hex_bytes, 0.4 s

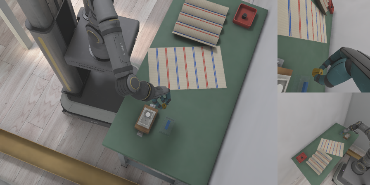R 106 1051 350, 26 88 -39, 84 0 54, 6, tips 13 25 104, 13 51 105, 6 37 54. Base. Camera 1150, 1 94 35, 100 -1 0

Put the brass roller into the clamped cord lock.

85C5548918698068A2FFF800800800800800800800800800800800800
